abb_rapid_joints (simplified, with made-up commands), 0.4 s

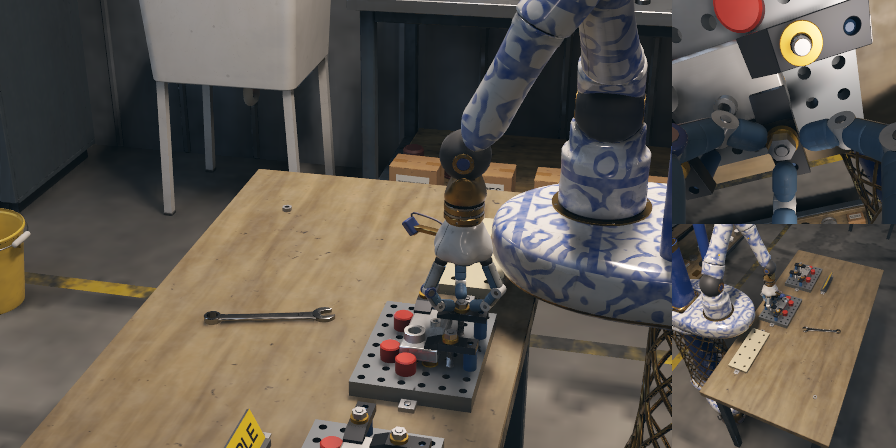R joints -89 30 -42 139 49 26 142, 247 229 75, 0 -1 -100, -74 -68 1, 26, tips 0 -22 132, 18 10 133, -18 11 133. Torso joints 590. Base. Camera 10 1704 944, 25 -86 -44, -96 -27 -2
MoveAbsJ [-89.4,30.4,-42.4,139.3,49.4,26.3,142.1], v10, fine, tool0;
g_MoveTo 26.5;
Set_thumb [0.0,-21.5,132.3];
Set_index [18.1,10.2,132.8];
Set_middle [-18.3,11.1,132.8];
Set_torso [589.9];
Set_base [0.0,0.0,0.0];

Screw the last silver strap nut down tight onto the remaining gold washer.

MoveAbsJ [-91.1,26.1,-48.5,139.3,40.9,29.6,141.5], v100, fine, tool0;
g_MoveTo 28.5;
Set_thumb [0.0,-22.1,132.3];
Set_index [19.1,11.2,132.8];
Set_middle [-18.4,11.7,132.6];
Set_base [0.0,0.1,0.0];
